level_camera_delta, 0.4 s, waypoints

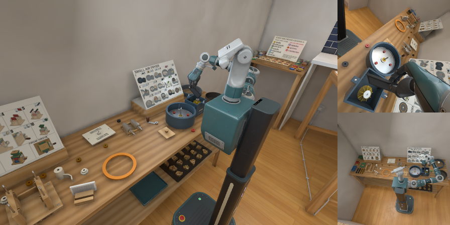R 218 574 1224, 4 97 25, -72 20 -66, 2, tips 15 38 125, 23 55 126, 6 56 125, -10 43 56, -22 42 51. Base. Camera 815, 3 55 83, 100 -5 0

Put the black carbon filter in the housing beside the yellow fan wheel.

R487517508482506472498t506527488i497484493m499489494r500500500l500500500
